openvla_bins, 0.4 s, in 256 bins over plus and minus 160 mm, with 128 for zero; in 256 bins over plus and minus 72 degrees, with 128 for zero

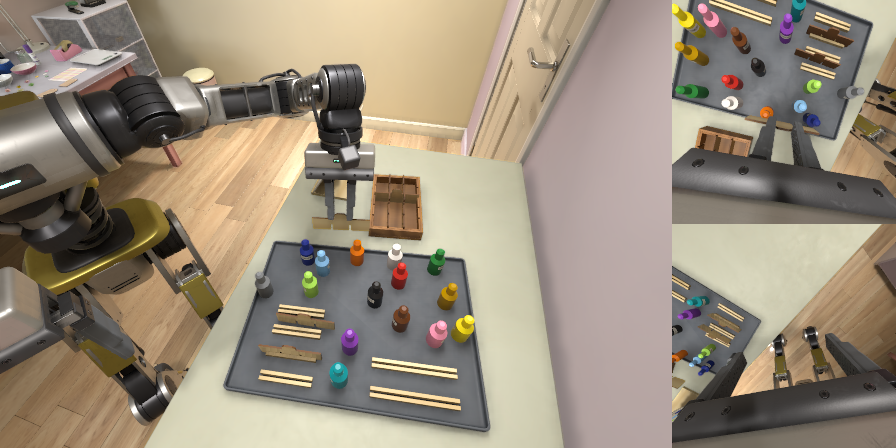R -256 147 274, 4 66 75, -79 49 -38, 110. L 8 -21 556, 1 85 53, -100 -4 9, 23. Base. Camera 560, -4 -66 -75

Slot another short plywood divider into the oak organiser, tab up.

128 128 128 128 128 128 255 173 77 170 128 129 129 0 128 128 128
